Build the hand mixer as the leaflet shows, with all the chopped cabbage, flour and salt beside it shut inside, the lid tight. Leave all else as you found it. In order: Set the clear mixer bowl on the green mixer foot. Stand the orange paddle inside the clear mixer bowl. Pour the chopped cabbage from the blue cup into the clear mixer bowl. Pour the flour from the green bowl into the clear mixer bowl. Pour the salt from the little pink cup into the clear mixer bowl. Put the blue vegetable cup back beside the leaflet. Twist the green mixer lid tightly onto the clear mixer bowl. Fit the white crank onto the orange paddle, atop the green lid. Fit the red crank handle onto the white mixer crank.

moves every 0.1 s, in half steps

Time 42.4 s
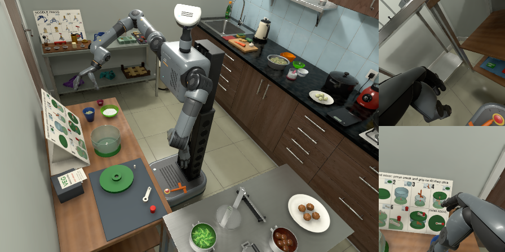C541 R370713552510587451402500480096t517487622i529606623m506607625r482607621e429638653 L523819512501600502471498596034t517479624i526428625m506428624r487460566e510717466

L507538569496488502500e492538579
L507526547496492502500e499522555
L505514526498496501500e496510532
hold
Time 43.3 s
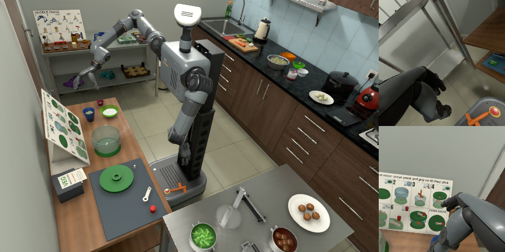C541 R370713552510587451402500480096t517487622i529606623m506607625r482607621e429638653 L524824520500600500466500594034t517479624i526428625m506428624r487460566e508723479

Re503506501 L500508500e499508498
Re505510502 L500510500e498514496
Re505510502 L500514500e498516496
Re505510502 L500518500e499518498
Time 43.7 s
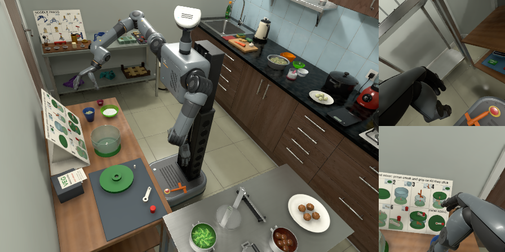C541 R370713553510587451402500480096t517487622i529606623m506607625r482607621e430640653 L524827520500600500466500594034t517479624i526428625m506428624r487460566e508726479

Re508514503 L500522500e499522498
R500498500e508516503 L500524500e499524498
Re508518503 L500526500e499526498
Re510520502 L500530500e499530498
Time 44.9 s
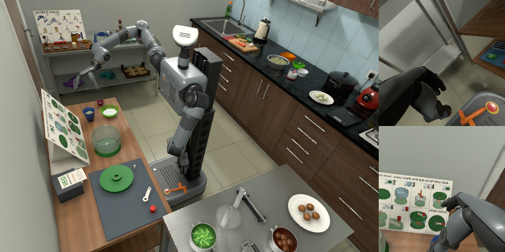C541 R370713553510587451402500480096t517487622i529606623m506607625r482607621e436656655 L523850520500600500466500594034t517479624i526428625m506428624r487460566e508748479

Re507534501 L502544499e500542500
R500500500e507536501 L500546500e501542502
Re505536502 L500546500e501542502
Re505536502 L500546500e501542502
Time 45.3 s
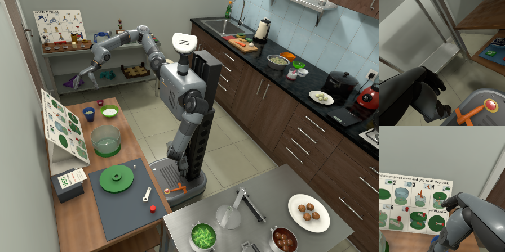C541 R370712552510587451402500480096t517487622i529606623m506607625r482607621e438664655 L524860520500600500466500594034t517479624i526428625m506428624r487460566e508758480

Re504536500 L500544500e501542502
Re503538501 L500544500e501542502
Re502538499 L500540500e500540500
Re500538500 L500540500e499540498
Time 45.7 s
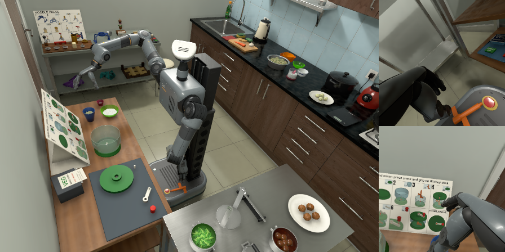C541 R370712553510587451402500480096t517487622i529606623m506607625r482607621e439672655 L524869520500600500466500594034t517479624i526428625m506428624r487460566e508767480

Re500540500 L500540500e499540498
Re497542499 L500538500e499540498
Re497540499 L500536500e498540496
Re497542497 L500534500e498540496
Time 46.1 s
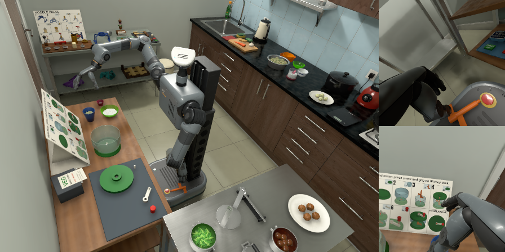C541 R370712553510587451402500480096t517487622i529606623m506607625r482607621e438681655 L524878520500600500466500594034t517479624i526428625m506428624r487460566e508776480

Re495544498 L500532500e498538494
Re495536498 L500530500e498534496
Re495530498 L500526500e499528498
Re495524498 L500524500e500522500
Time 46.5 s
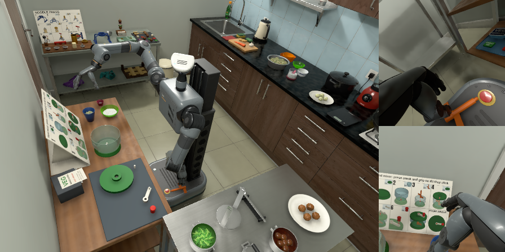C541 R370713553510587451402500480096t517487622i529606623m506607625r482607621e437689655 L524884520500600500466500594034t517479624i526428625m506428624r487460566e508783479

Re495520498 L500522500e500520500
Re497518499 L500518500e502518499
L500514500e502514499
R502502499 L500512500e500510500
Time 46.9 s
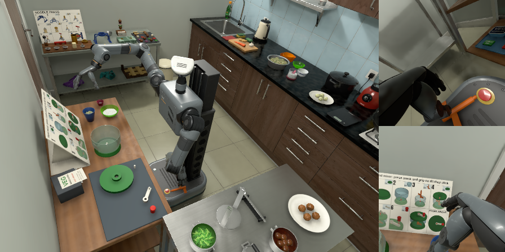C541 R370713553510587452402500480096t517487622i529606623m506607625r482607621e436693654 L524888520500600500466500594034t517479624i526428625m506428624r487460566e508787479

L500508500
hold
hold
hold
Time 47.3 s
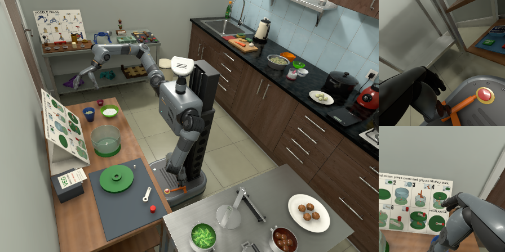C541 R370713552510587451402500480096t517487622i529606623m506607625r482607621e436694654 L524889520500600500466500594034t517479624i526428625m506428624r487460566e508788479

L500518500t500499500i500501500m500501500
L502536499
L502544499500502500500
R500500500 L499546498
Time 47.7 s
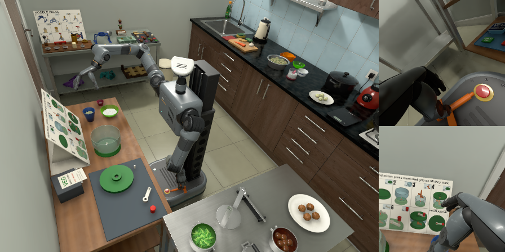C541 R370713552510587452402500480096t517487622i529606623m506607625r482607621e436694654 L524897520500600500467500594032t517478624i526429625m506429624r487460566e510789483

L501546497502502499500
L500542500
L500536500
L500530500
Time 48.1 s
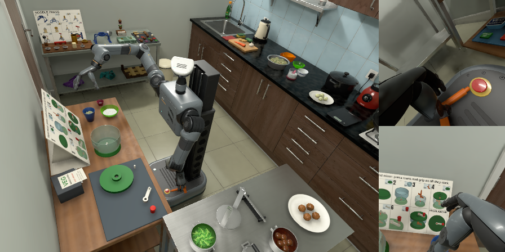C541 R370713553510587452402500480096t517487622i529606623m506607625r482607621e436694654 L524905520501600500468500595032t517478624i526429625m506429624r487460566e512792489

L502526499
L501520502
L500510500
hold
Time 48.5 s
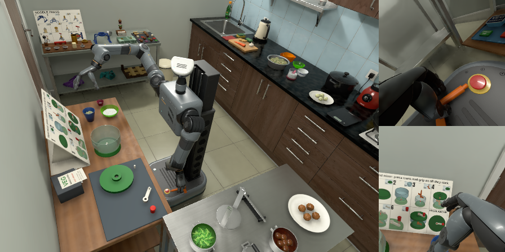C541 R370713552510587452402500480096t517487622i529606623m506607625r482607621e436694654 L524909520501600500468500595032t517478624i526429625m506429624r487460566e513793493

L500500500
hold
Lt500497500i500502500m500503500
Lt500495500i500504500m500505500
Lt500495500i500504500
Lt500495500i500504500m500505500
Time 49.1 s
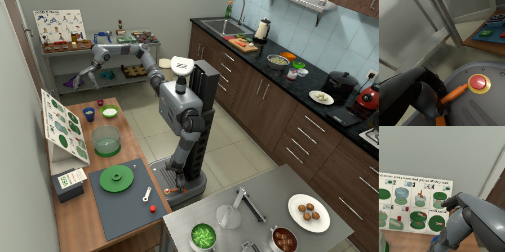C541 R370713552510587452402500480096t517487622i529606623m506607625r482607621e436694654 L524909520500600500468500595024t517474624i525432625m506433624r487460566e513793493

Lt500496500i500504500m500505500
Lt500495500i500504500m500505500
Lt500495500i500505500m500505500
Lt500495500i500505500m500505500
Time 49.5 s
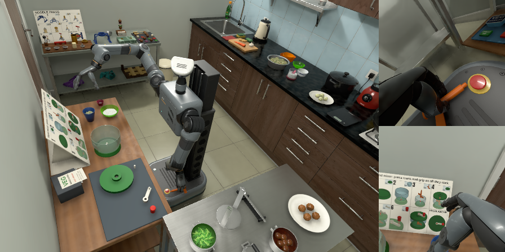C541 R370713552510587452402500480096t517487622i529606623m506607625r482607621e436694654 L524909520500600500468500595014t517468624i525437625m506439625r487460566e513793493

Lt500497500i500505500m500505500
Lt500500499i500505500m500500499
Lt500495499i500501500m500502499
Lt501488497i500503499m500504498r500500498
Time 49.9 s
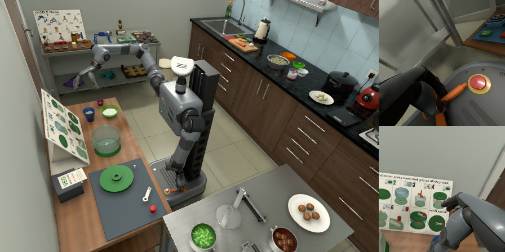C541 R370713552510587452402500480096t517487622i529606623m506607625r482607621e436694654 L524909520500600500468500595011t517469624i525441625m506441624r487460566e513793493

Lt502482494i500505497m500507497r500500497
Lt502483494i499507497m500508497r500500497
Lt502483494i499508497r500500497
Lt501484495m500509496r500500497
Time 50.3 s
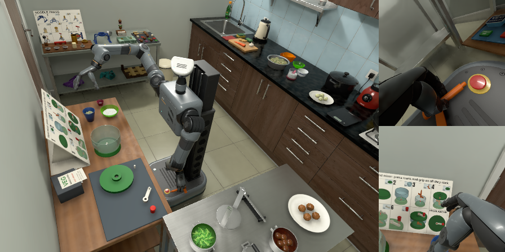C541 R370713552510587452402500480096t517487622i529606623m506607625r482607621e436694654 L524909520500600500468500595008t517465623i525440624m506441625r487460563e513793493

Lr500500497
Lr500500497
hold
L500500500t501489497i500506499m500506498r500499498
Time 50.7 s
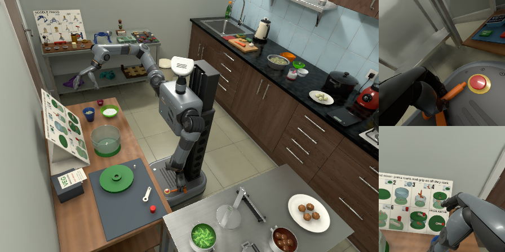C541 R370713552510587452402500480096t517487622i529606623m506607625r482607621e436694654 L524909520500600500468500595008t517465624i525441624m506441624r487460559e513793493

L500490500t501493498i500503499m500504499
L500480500r500499501
L499476498i500503499m500503499r500500502
L499472498t500498499i500501500r500500502
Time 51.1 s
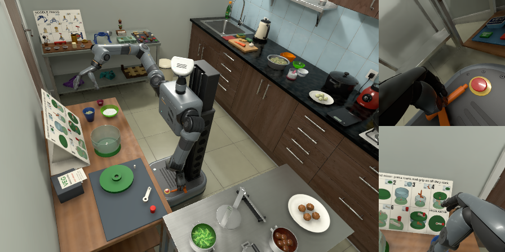C541 R370713552510587451402500480096t517487622i529606623m506607625r482607621e436694654 L524905520500600500468500595000t518459622i524444623m506445624r487459559e512792489

L500472500t500497499i500501500m500501499
L502476499t499502502i500501501m500503501r500501507
L500486500i500502501
Lt499501502i500503501
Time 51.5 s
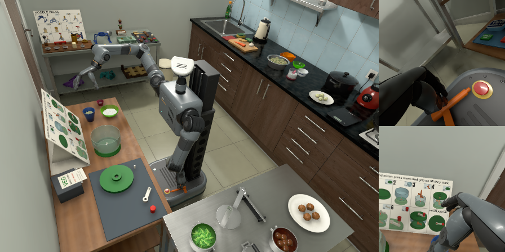C541 R370713552510587451402500480096t517487622i529606623m506607625r482607621e436694654 L524900520500600500468500595000t517460623i524445625m506447624r487460565e510790485

Li500502500m500500501
Lt501493498i500504499m500503499r500500499
Lt502487495i499507497m500507497r500500497
Lt502485494i499508497m500508496
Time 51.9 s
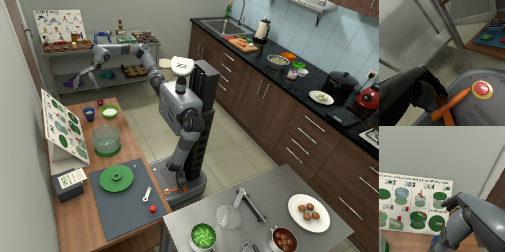C541 R370713552510587452402500480096t517487622i529606623m506607625r482607621e436694654 L524900520500600500468500595000t517457623i524447624m506450624r487460565e510790486

Lt501493498i500504499m500503498r500500497
Lt501497499i500499500m500503498
Lt500512503i502484504m500509489
Lt498532504i502471504m500513471r500500501
Lt497545501i504459500m500507459r500500503
